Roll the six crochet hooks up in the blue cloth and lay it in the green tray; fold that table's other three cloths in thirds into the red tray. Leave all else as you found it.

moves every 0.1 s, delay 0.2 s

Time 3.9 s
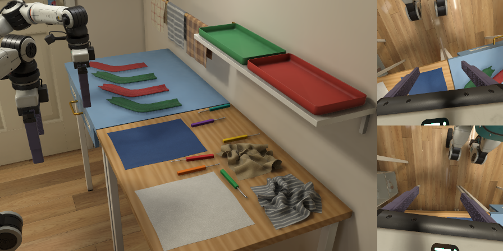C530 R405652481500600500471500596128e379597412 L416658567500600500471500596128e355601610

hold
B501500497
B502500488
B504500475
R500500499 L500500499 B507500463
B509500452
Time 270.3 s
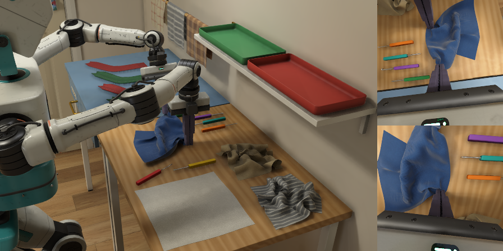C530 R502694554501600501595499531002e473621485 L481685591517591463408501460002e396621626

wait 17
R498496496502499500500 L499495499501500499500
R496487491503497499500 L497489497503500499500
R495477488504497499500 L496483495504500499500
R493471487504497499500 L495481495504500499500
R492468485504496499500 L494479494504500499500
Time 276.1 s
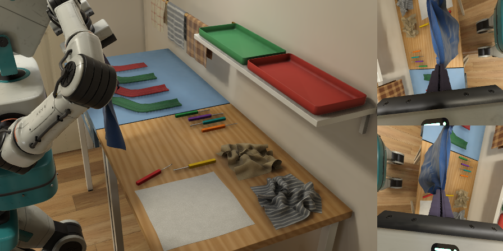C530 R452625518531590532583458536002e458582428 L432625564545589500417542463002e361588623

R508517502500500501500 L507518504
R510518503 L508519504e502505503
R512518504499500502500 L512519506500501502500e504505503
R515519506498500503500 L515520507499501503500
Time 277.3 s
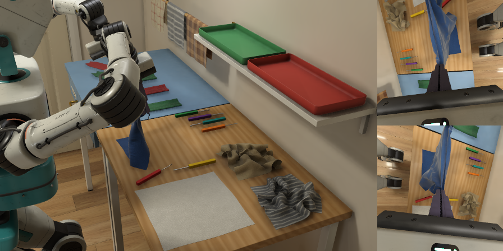C530 R473651527519595526588472539002e470595436 L452652573532595497412529462002e376598626

R523523510498501504500 L523523509498500504500
R522523509498501504500 L522522509499500503500
R522522509498500503500 L521522509499500503500
R521522509498500503500 L521521509499500504500
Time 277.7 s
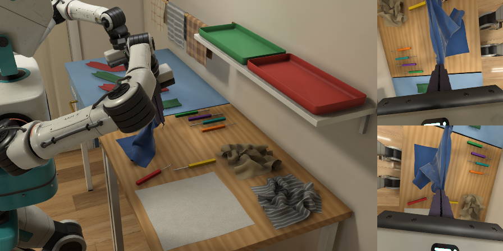C530 R483662531512597523590479539002e474602441 L463662578526596494411522461002e384601625

R521522509498500503500 L521522510499500504500
R522522509499500504500 L522522509499500504500
R521522509499500504500 L522522509499500504500
R521523509498500503500 L521522509499500504500
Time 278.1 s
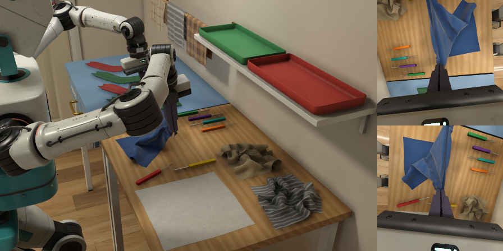C530 R492672536507598519591486540002e478608448 L472672582519598492409515461002e393606623

R520522509498500503500e503510520 L520522509499499503500
R520520508498500503500 L519521509499499503500
R519519507498501503500 L518519508499500504500
R517518507498501503500 L517517507499500504500
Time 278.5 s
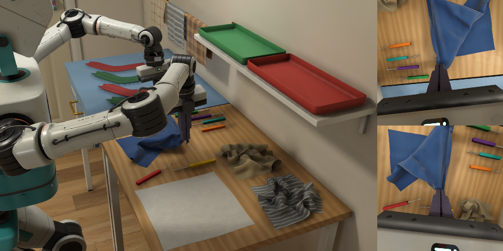C530 R501681540501599516591493540002e479614457 L481682586513599490409508460002e402612619

R515515506499500502500 L515514505499500502500
R512512505500500501500 L513512505500500501500
R511510505500500501500 L511510505500500501500
R511509504499500501500 L510510504
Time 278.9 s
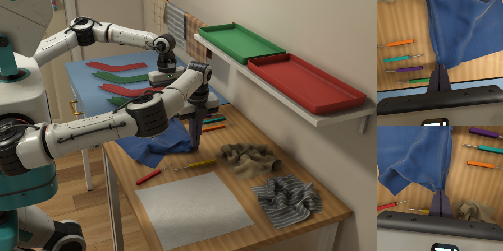C530 R508688542497599514592497540002e479619464 L488689589508599488408503460002e409617614

R508508504499500501500 L509508504500500501500
R506506503 L506506503500500501500
R504503501500500500500 L503503501
L501501500
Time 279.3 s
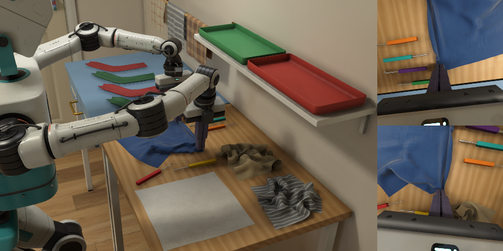C530 R512692544495599513592500540002e479622470 L492692591506599488408501460002e413620611

hold
hold
hold
L500500500499500501516
hold
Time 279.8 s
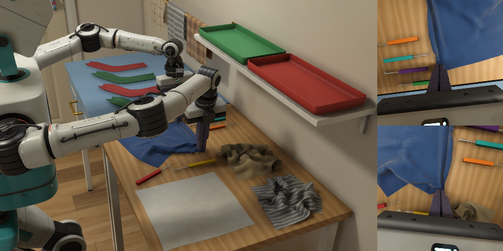C530 R512692544495599513592500540002e479622470 L492693591507599488408501460002e413621611

L500500500500500500500
hold
hold
hold
